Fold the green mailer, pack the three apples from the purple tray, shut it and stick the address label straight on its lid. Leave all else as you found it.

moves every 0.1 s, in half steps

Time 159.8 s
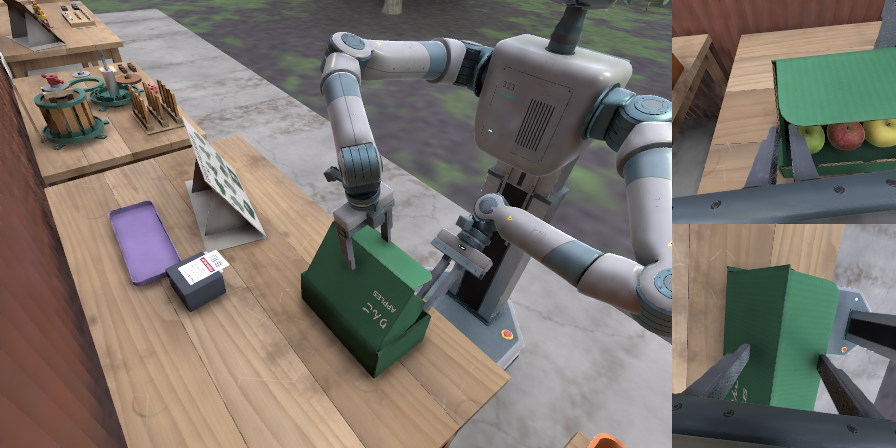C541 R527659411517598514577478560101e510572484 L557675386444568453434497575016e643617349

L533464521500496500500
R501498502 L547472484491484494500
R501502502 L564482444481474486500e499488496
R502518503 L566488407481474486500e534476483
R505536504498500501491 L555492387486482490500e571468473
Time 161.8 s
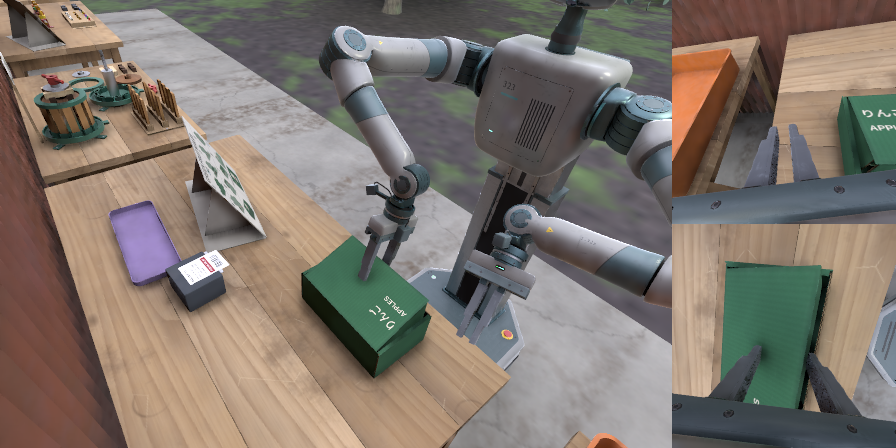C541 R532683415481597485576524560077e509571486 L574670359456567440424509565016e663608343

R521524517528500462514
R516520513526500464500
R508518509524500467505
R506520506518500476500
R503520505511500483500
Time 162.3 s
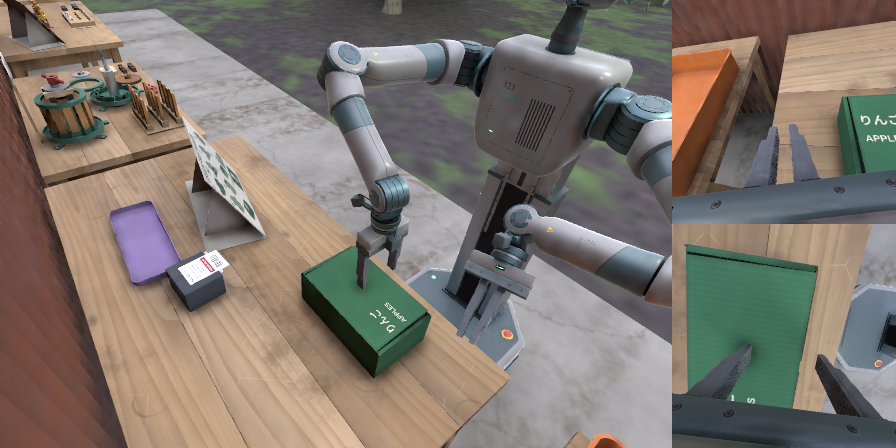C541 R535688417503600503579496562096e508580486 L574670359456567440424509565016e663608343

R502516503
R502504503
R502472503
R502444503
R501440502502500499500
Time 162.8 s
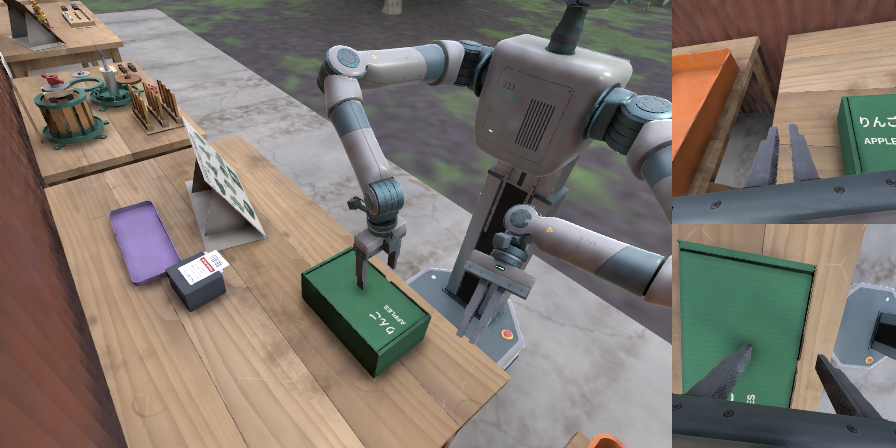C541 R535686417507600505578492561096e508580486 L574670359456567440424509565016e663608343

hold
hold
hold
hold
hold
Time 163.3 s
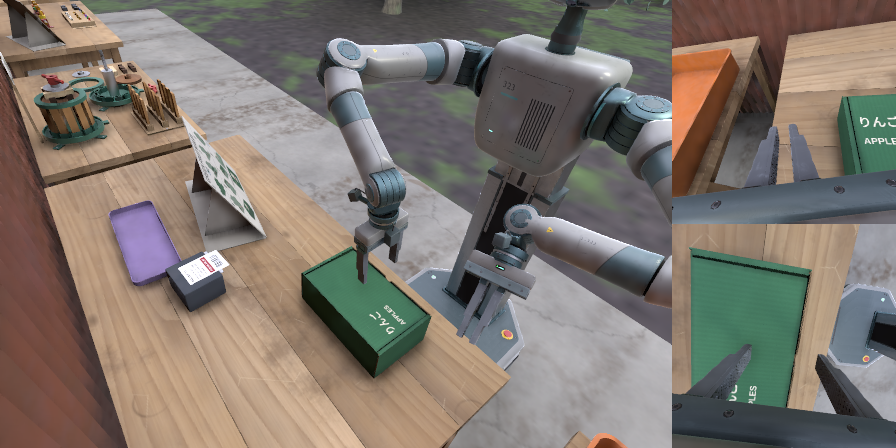C541 R535681417507600505578491561096e508577487 L574670359456567440424509565016e663608343

hold
R501498504 L499498506
hold
hold
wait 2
R452492517490498511481e486482530 L467504512505512489500
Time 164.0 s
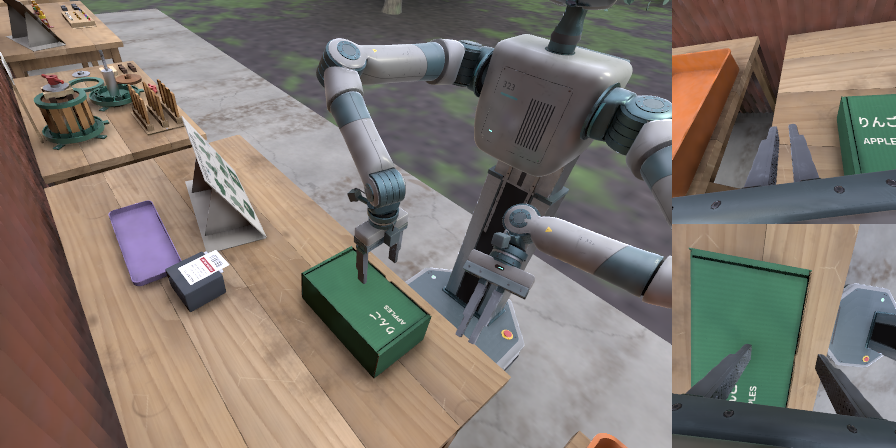C541 R535681417507600505578491562096e507577487 L574670360456567440424509565016e663608343

R402484533480498520463e470466570 L435510521510524479497
R360478549474496529500e459458601 L408514527514534470500
R348480557470496531490e458466614 L399516533516538466500
R347482555469496532500e462478613 L399516533516538466500
R349486551469496532497e464496617 L403516530517538467500
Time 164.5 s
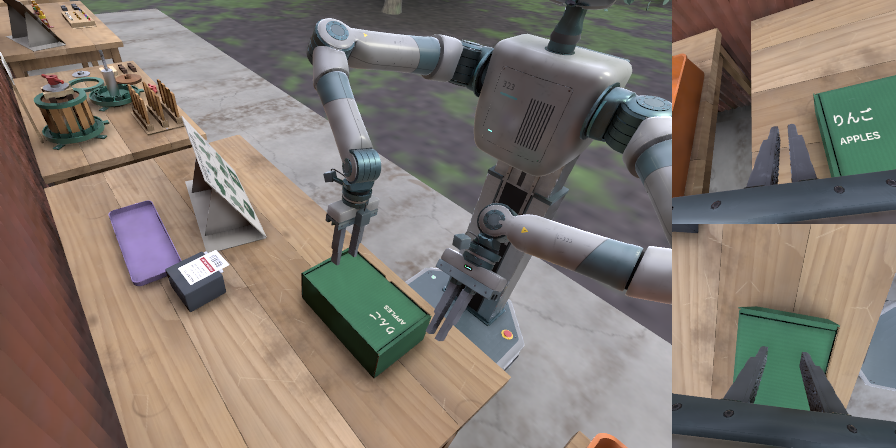C541 R510678425489599488576516563049e500570505 L557673364460580455442516580013e651602344

R351492550469496532500e464528627 L404514529517538467500
R347498550470498534500e466550627 L406514528519540466500
R347506550470498534500e474556620 L404514529519540466500
R347510550470498534500e481554610 L404514529517540467503
R347514548470496534500e488560606 L406514528517538467500
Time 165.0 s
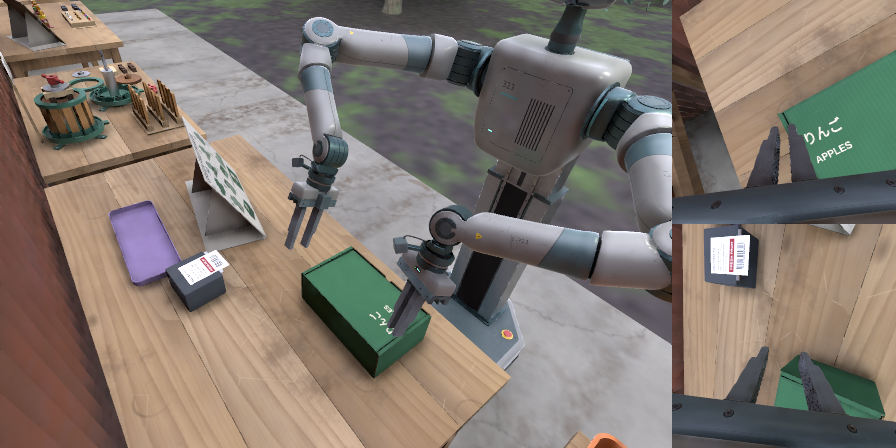C541 R478679434468589467568546557046e493577531 L537677369472593476470515594017e632596350

R348518545468496535500e493568595 L408512527517538467494
R348522542468496535500 L408512527517538467500
R352526540470498534500 L409510526517538467500
R365524536472498530500 L417510523515536471500
R379522531474498529500 L427510519514532474500
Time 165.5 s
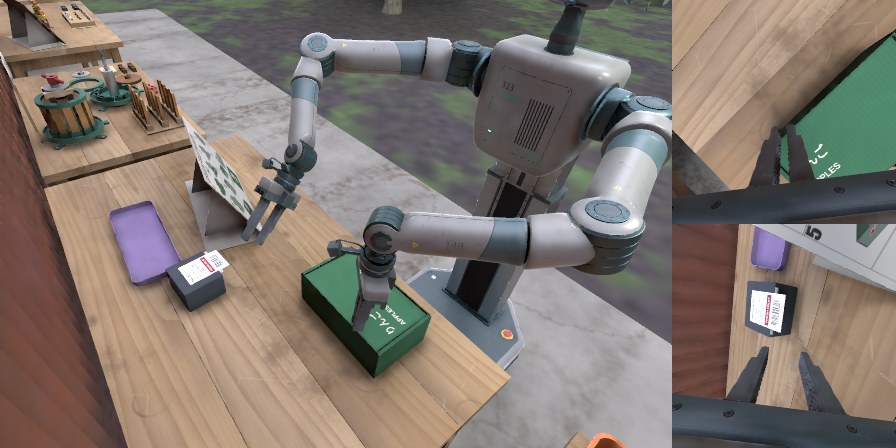C541 R447684442451570449553571546046e493592549 L518680374491599494499506600011e607597365

R400518527478498524500 L442508517510528479500
R436512518485498517500 L464502511507518486500
hold
L500498500
hold
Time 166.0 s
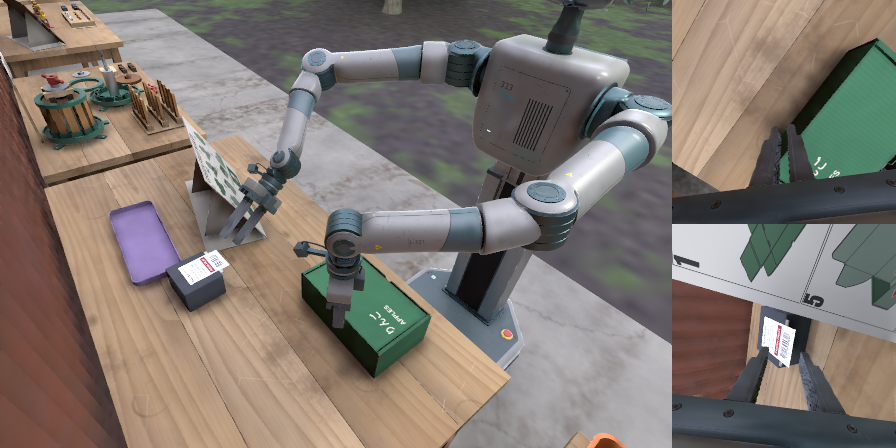C541 R433687446444559441544581539046e494603556 L510681376501600500512500599011e594600378

hold
hold
hold
hold
R505496497 L506498498
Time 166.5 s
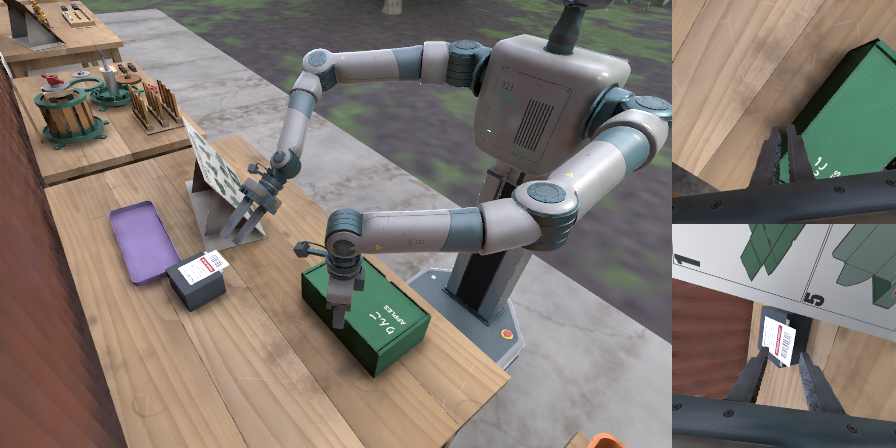C541 R433687446444559441544581539046e494604556 L509681376500600500512500599011e594600378

hold
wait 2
R503498501 L504498499
hold
hold
R492508488e502524477
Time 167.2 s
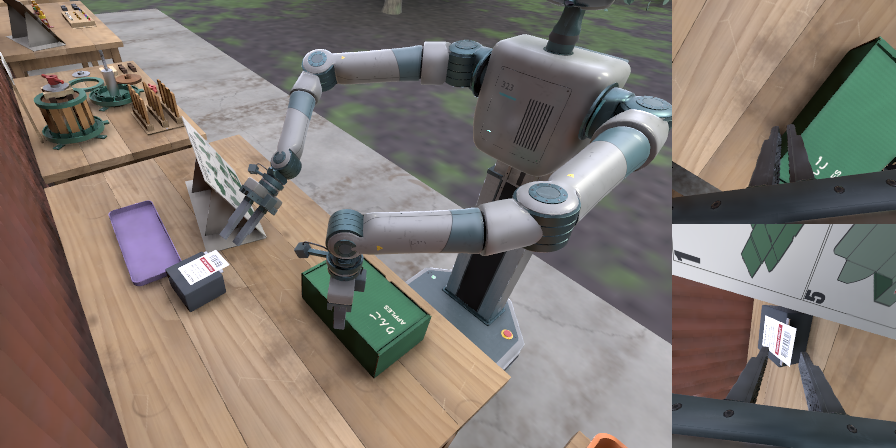C541 R434687445444559441544581539046e494604555 L510681376500600500512500599011e595600378

R479524471e504546459
R468538459e506558443
R464542456e507560438
R471532466e507550448
R481518479e506534465
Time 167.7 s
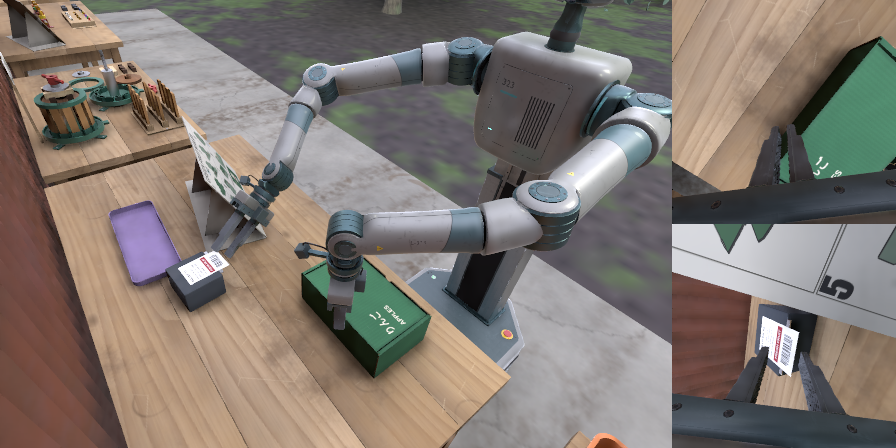C541 R428693438445559441544581539046e496613547 L510681376500600500512500599011e594599378

R492506491e504520481
hold
hold
R503498498500500500460
R504498499500500500460
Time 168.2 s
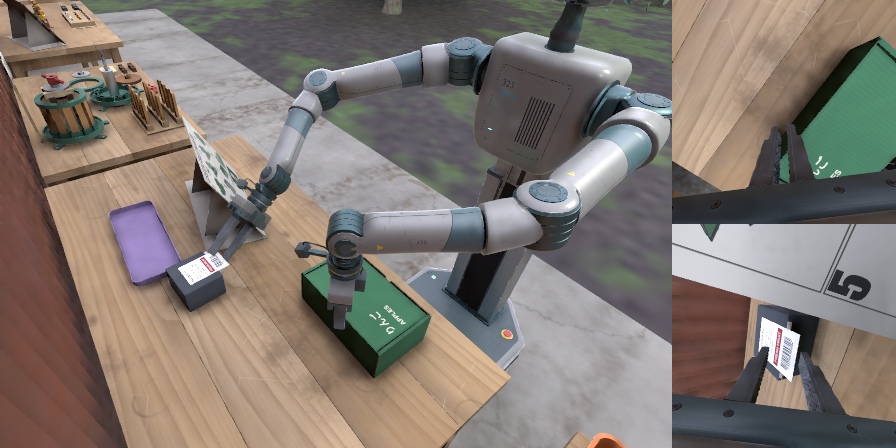C541 R426695437444559441544581539045e496615546 L510681376500600500512500599011e594599378

R503498501500500500460
R503496501500500500486
hold
hold
R507506503502500499500
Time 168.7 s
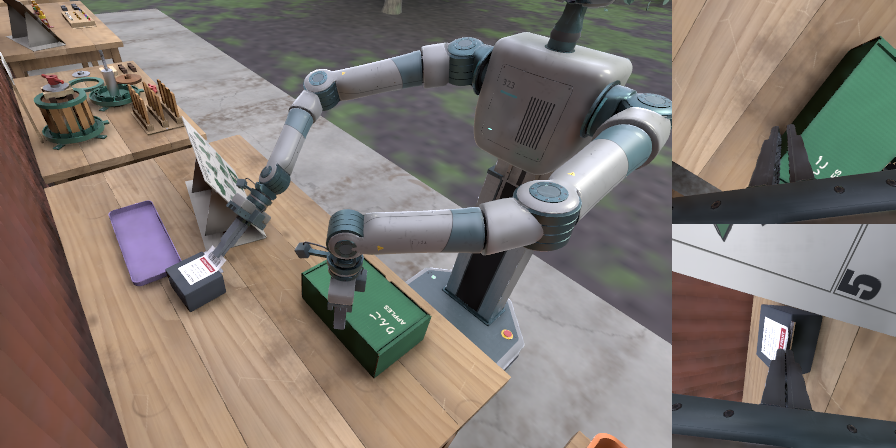C541 R426693436444558441543582538000e496616546 L510681376500600500512500599011e594599378

hold
hold
hold
R504480502
R503452501 L504498499
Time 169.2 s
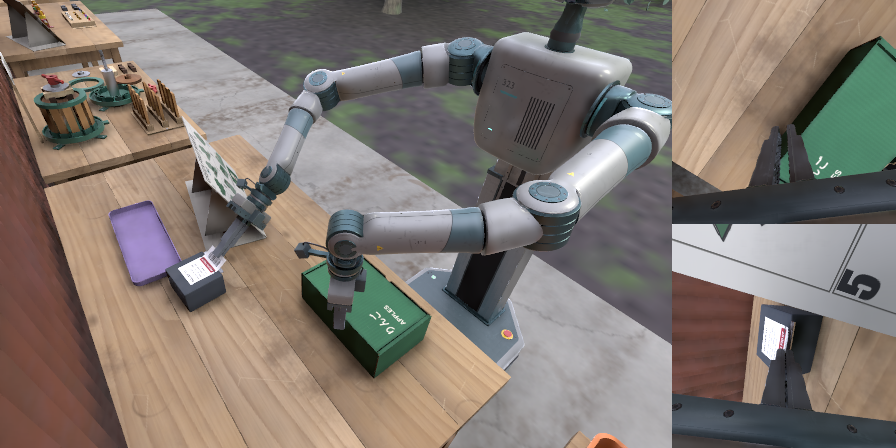C541 R426693436444558441543581538000e496616546 L510681376500600500512500599011e594599378

R503414501
R508390502
R522380497e487420513
R541390490e490428511
R575414472e494454502
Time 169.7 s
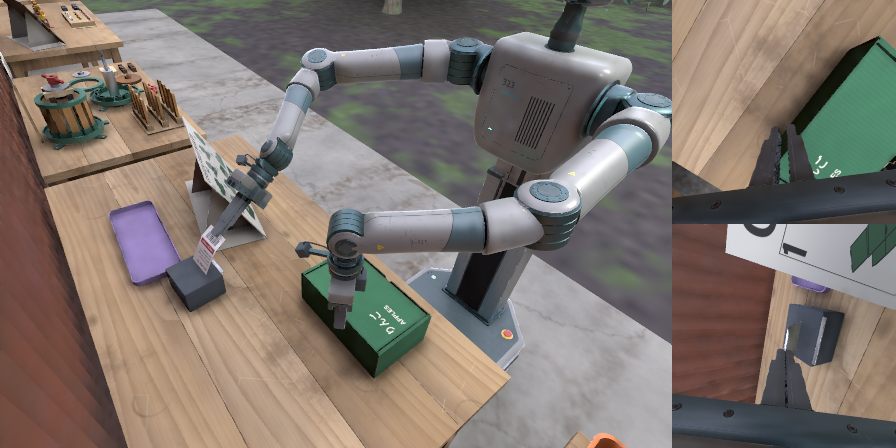C541 R429672436444558441544581539000e494601550 L510681376500600500512500599011e595599378

R607438459502502499500e498480497
R632452449500502500500e498496482
R644458449e497500471
R649460450500502500500e497500466
R650460455500502500500e497502452
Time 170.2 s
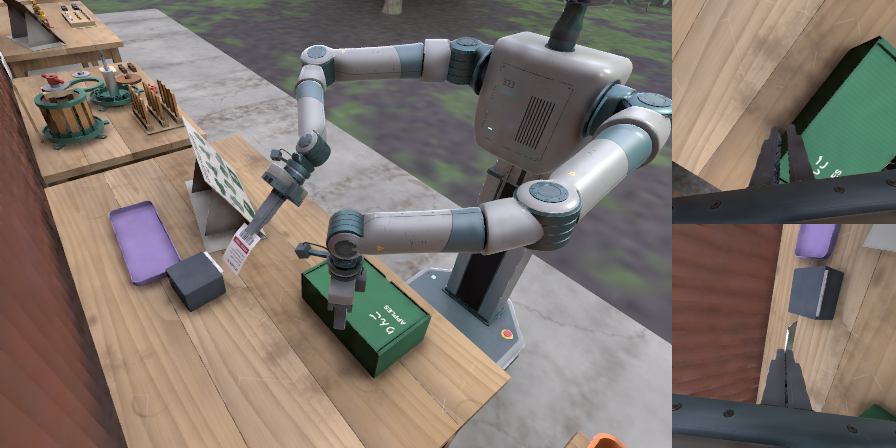C541 R456662426443559442545581538000e493598548 L510681376500600500512500599011e595599378

R650460455500502500500e498504442
R651462456500502500500e499502429
R651464456500502500500e501504418
R652470458500502500500e505508406
R650484459500504500500e509514396
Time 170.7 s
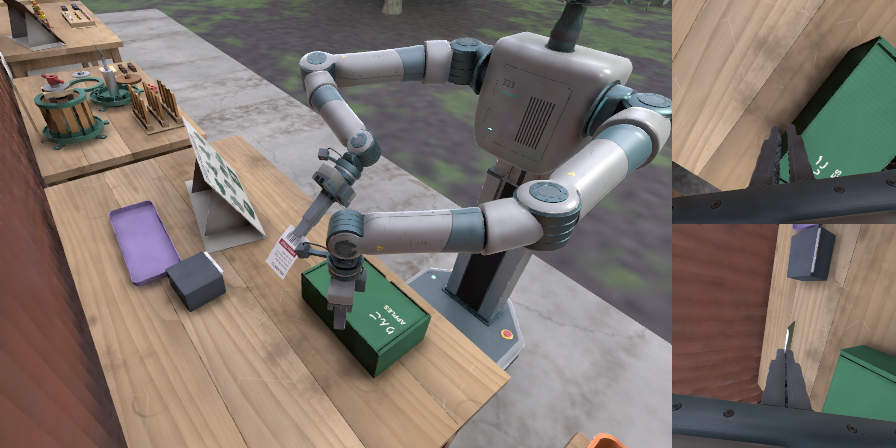C541 R487655418442559443545581538000e493599535 L510681376500600500512500599011e594599378

R650500462e514526393
R648522467e522540388
R648538470500502500500e529554388
R646552474e542564382
R639554476500502500500
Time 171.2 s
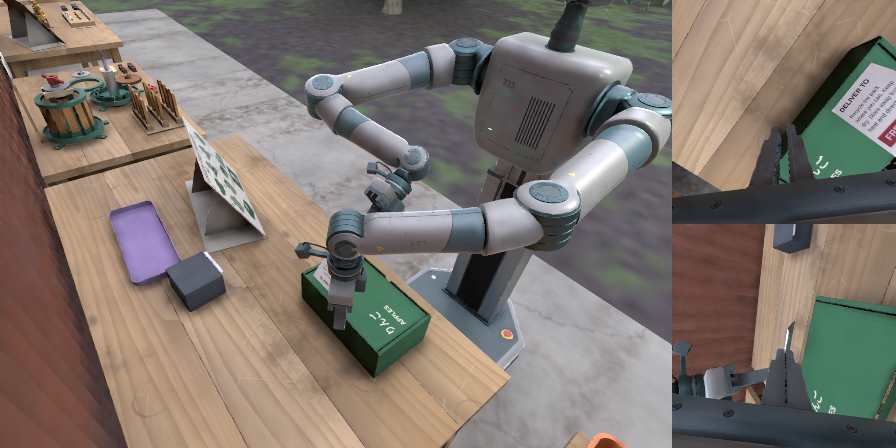C541 R517662412441559444546581537000e498607512 L510681376500600500512500599011e594599378

R601540482
R557522492
hold
hold
R501498502
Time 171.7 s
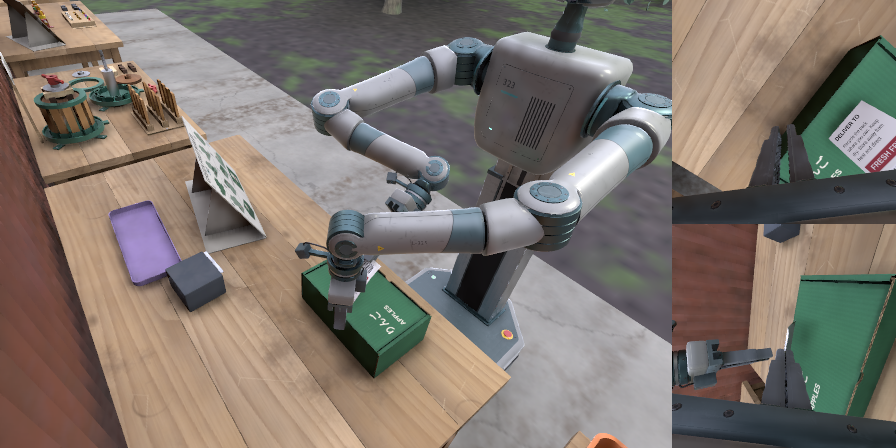C541 R526666410441559444546581537000e503614502 L510681376500600500512500599011e594599378

hold
R499502498
R494514499e498498504
R494522499e497490499 L508500519
R499526503e497480492 L514506551
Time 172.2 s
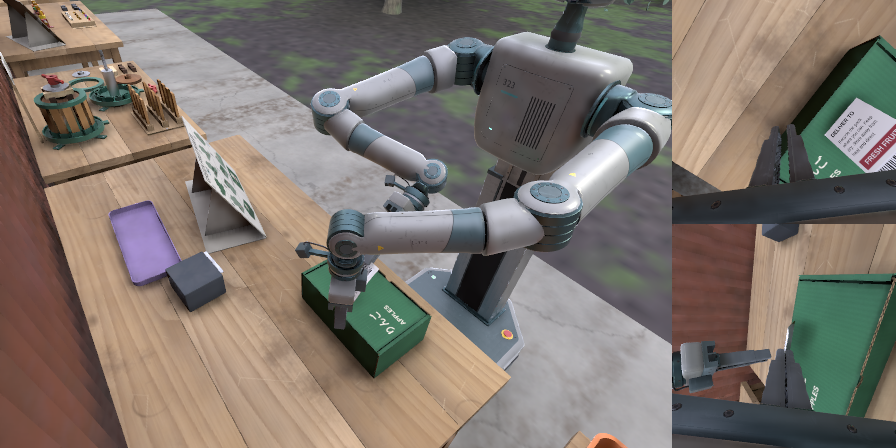C541 R525668410441559444546581537000e503613502 L510681377500600500511500599011e595599378

R512530507e500472481 L520512582
R525538517e505458463 L524514599
R531548522500500500500e513446446 L526514605
R533558524e520438432 L526514605
R525562520e525442429 L522520588
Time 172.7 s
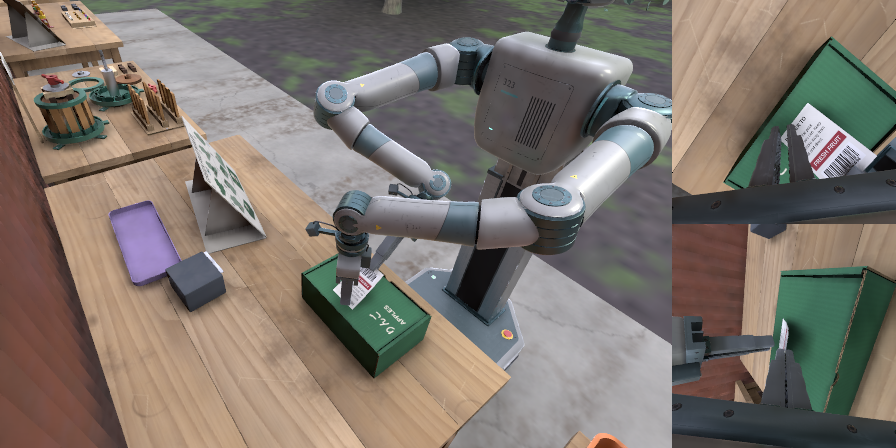C541 R530678413441558444546581536000e505605494 L514685397500600499511501599011e596600377

R517564515e531450427 L516526557
R509554511e528464441 L508530526
R504538507e522472457 L505528508
R502520503 L504520502
hold
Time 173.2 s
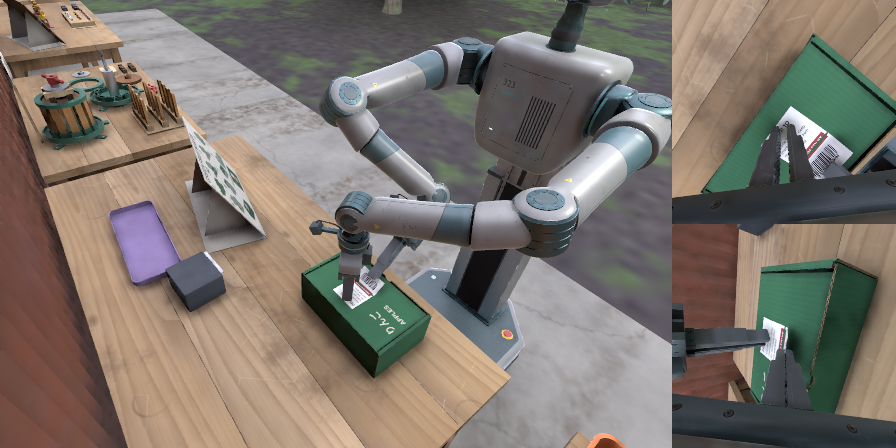C541 R531687415441558444546581536000e510597483 L516689402500600500511500599011e595603378

R501502502500500500512
R501500502 L503506501500500500500
R506494506
R514482510
R522466526502498489500
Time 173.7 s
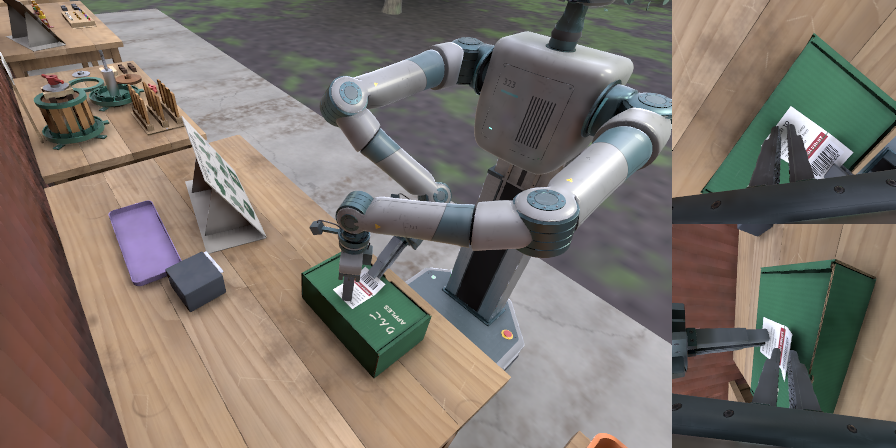C541 R532686415441558444546581536012e510597482 L516689402500600499511501599011e595603378

R527442549504496473500
R515432567506492458507e438406613 Le494508506
R496434577508490447500e429388659
R472446578509490444512e430398696 L504500502
R453456574507490445500e440436726 L505490504
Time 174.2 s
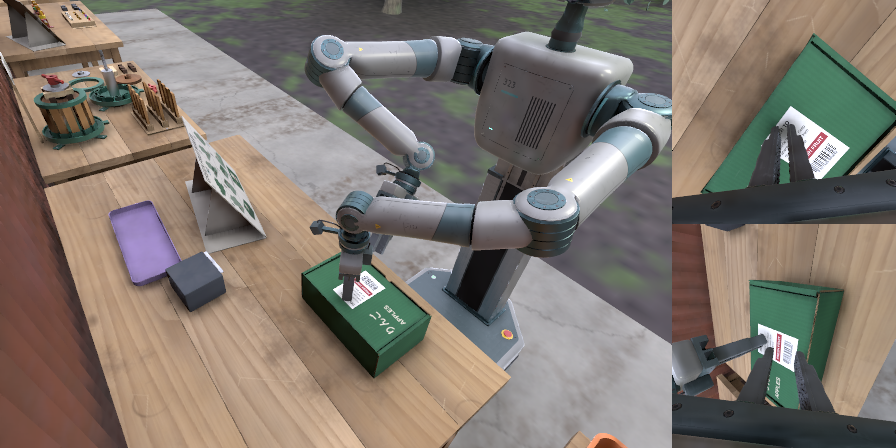C541 R532674429465576446566561543031e499581504 L516689402500600499511501599011e595603378

R438466569507490448513e455474738 L520484516
R430468568506490451500e476480719 L544486534
R429470563504490455513e495474682 L554494539
R435470557503492457500e506468644 L544510531
R439472552503494460513e513466604 L526518514
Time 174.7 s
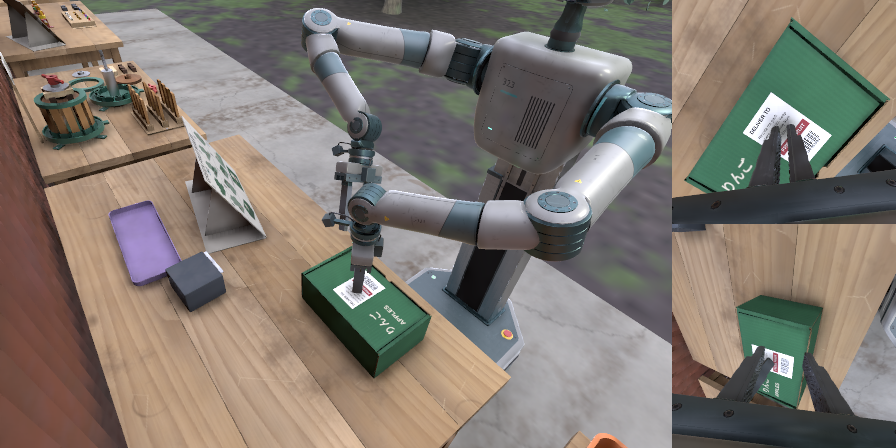C541 R518669443496585448579534550069e493574546 L522689407500600499511501599011e598602374

R441472548504494462500e513482589 L512518507
R441474546503494465500e511514579
R453476541504494469500e508538567 L506502501
R473484528e504536543 L507490503
R490490514501496490500 L518482512
